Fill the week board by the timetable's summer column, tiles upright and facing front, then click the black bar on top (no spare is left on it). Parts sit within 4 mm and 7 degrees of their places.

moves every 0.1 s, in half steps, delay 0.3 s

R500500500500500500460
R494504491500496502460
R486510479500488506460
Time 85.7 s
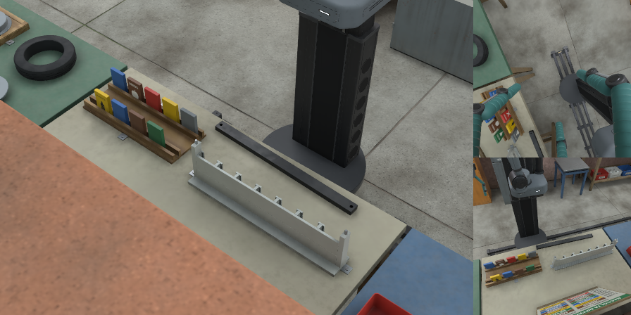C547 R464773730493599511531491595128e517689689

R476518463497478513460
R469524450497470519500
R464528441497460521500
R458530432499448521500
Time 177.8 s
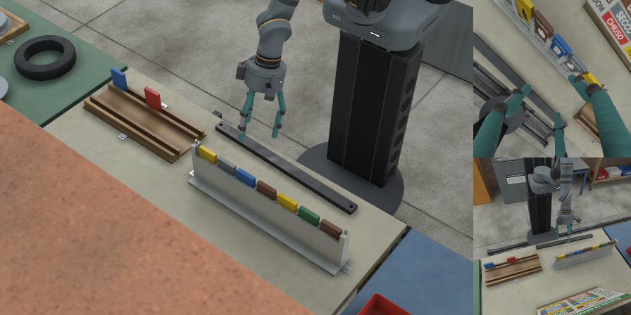C547 R509824578486597480436475427092e546704614

R550580518512502491500
R535586514510500491500
R518576508511500493500
R509560502511500493500
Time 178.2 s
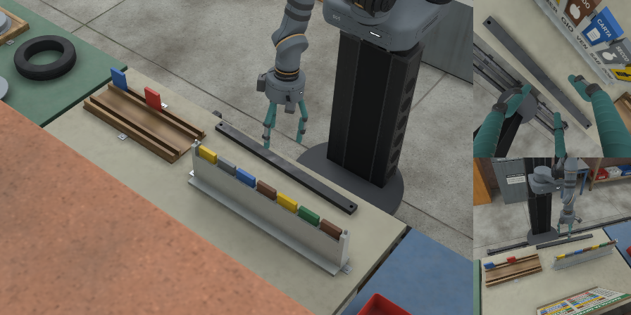C547 R525837584495599490434489426092e547708608

R502540500
R500524500
hold
hold
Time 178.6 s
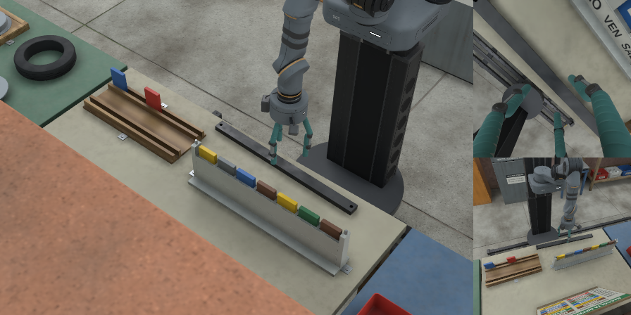C547 R529853585500600498433499426092e541721599

R500500500
hold
R500502500500500500460
R497514495500502500460
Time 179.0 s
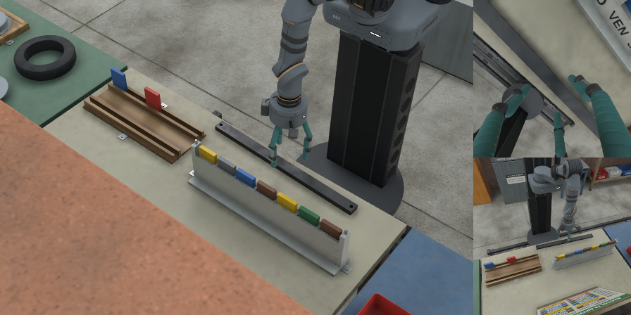C547 R529854585500600498433498426092e540724598

R494528491500502500460
R494532493500500500460
R497526497500500500461
R500514498
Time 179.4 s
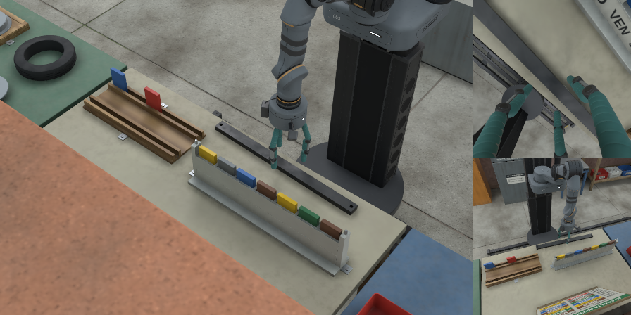C547 R529857585500600498433498426082e539725597

hold
R500502498
hold
hold
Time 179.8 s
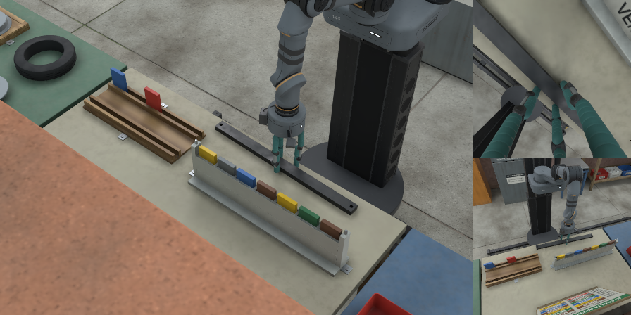C547 R528861584500600498432499426048e538730595

R500500500500500500492
R500496500
R500486500
R500466500
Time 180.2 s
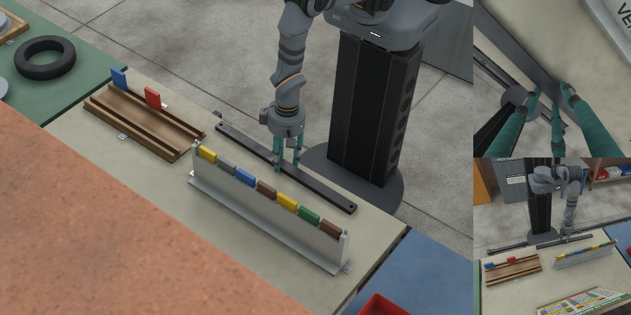C547 R528861584500600498433499426047e538730595

R500446498
R499424496
R498410490
R495402481502498500500
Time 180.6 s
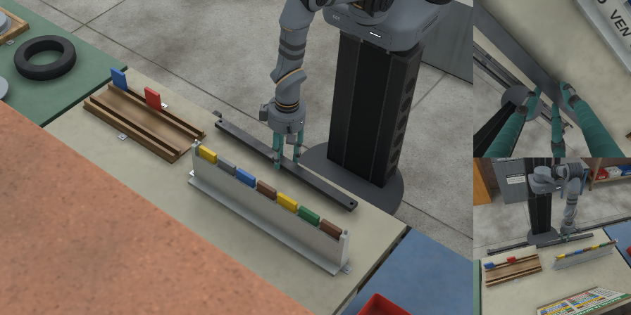C547 R528856584500600498432498426046e539727596

R490400470
R487406458
R483414442500498500500
R479428427
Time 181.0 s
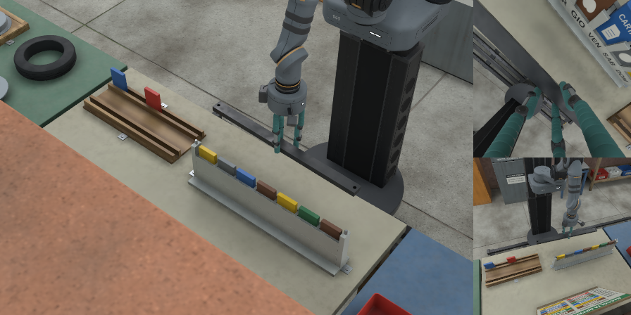C547 R527836581500600498433499426046e546713602

R476442413500498500500
R473458404
R470474398498498500500
R470492398
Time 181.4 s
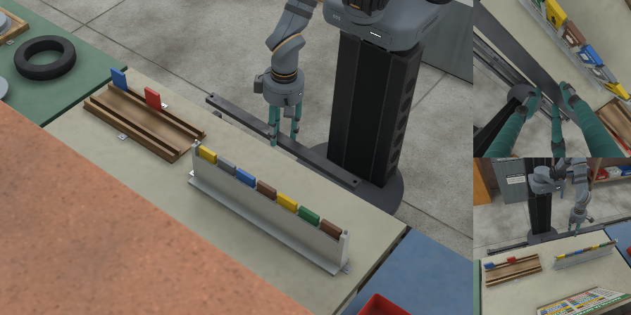C547 R524819568500600499434499425046e551706604

R470504400496498501500
R477524425496498501500
R486540452
R492536477
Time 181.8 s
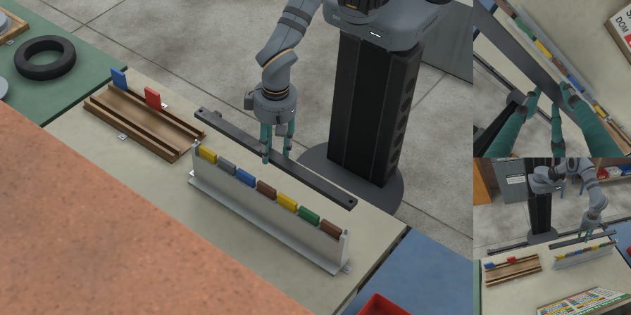C547 R518814546500600500435500424046e547716594

R498524492
R500510500
R500502500
hold
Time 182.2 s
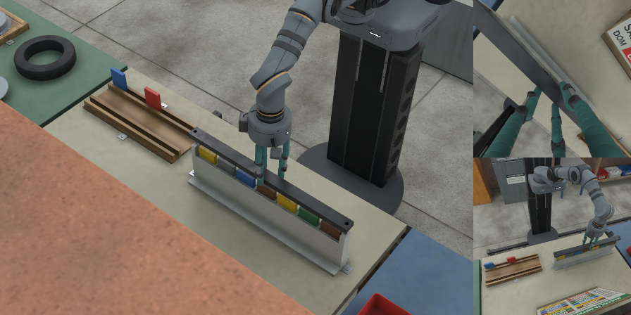C547 R515821537500600499436499424046e543729587

hold
R500502502
R501506504500498498500
R500508502
R498508500
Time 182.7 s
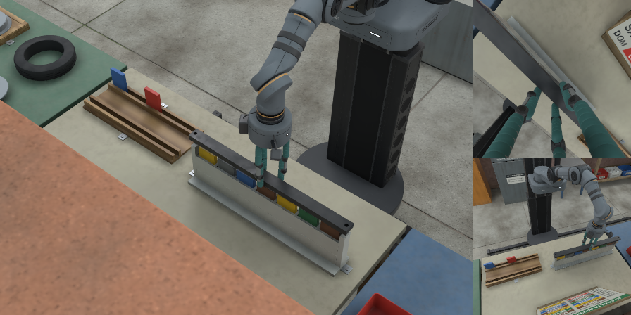C547 R515822537500600498436499424046e543729587

R500510500
R500512502
R502514501
R500516500
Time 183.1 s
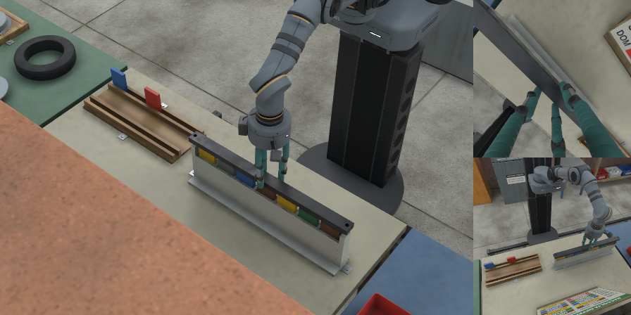C547 R515824538501600498436499423046e543730587

R500518500
R500518500
R500526500
R500534500
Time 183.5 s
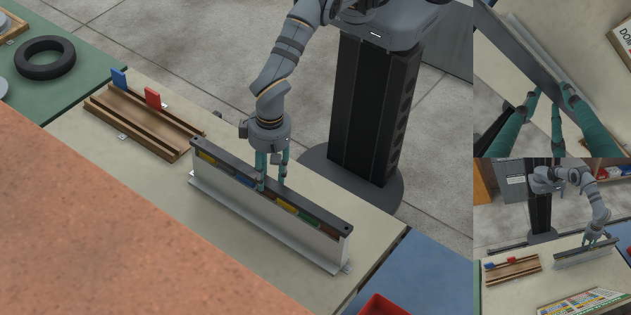C547 R515827538501600498436499423046e543731586

R500536502
hold
R500528502
R500518502
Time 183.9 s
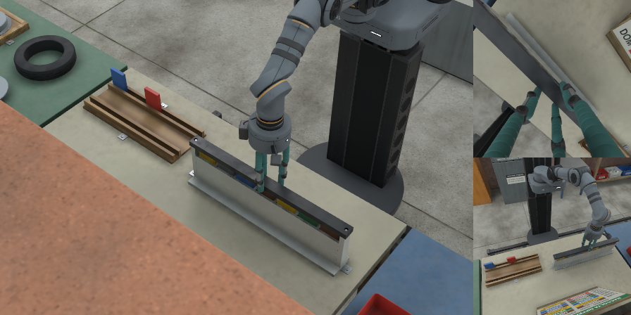C547 R516827538500600497436498423046e542732586

R500508502
R500498502
R500496502
hold
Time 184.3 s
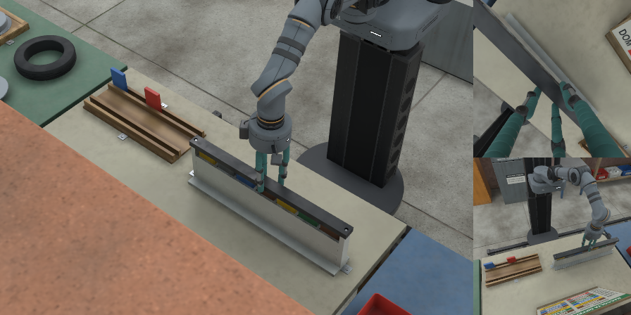C547 R516827538500600497436498423046e543731586

hold
R500496502502500500540
R501496504502500500540
R503496503500500500540
R502496501500500498540
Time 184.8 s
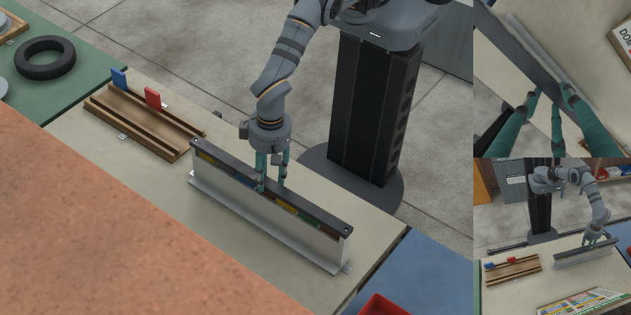C547 R516827538500600497436498423046e543730586

R502484500501500498540
R500466500500500500540
R500446500493500504540
R501432504486500508540
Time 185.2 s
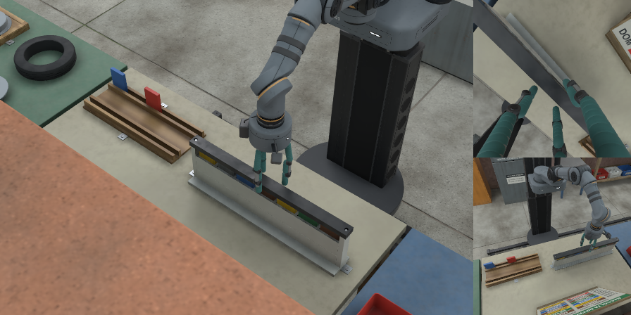C547 R516826538501600497436498423069e543729587

R504426507478500512532
R507428511475500515500
R514436521475500515500
R519444534476500512500
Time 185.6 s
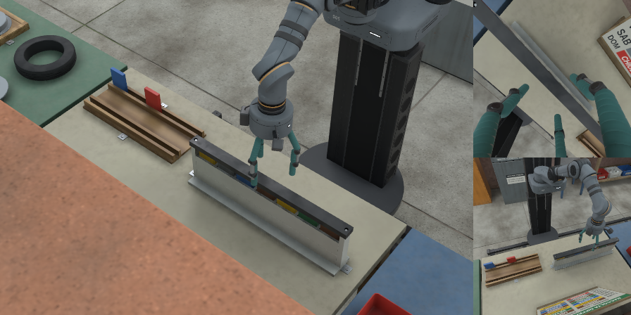C547 R516816538498600492436492423105e546721591

R521464540484500508500
R518484537493500504500
R510498522
hold
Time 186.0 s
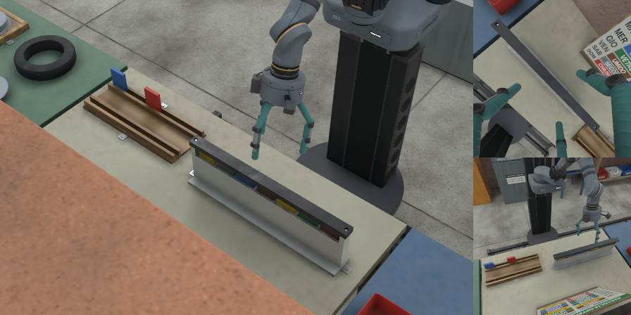C547 R518801543487595472438471427128e557703606

hold
hold
hold
hold
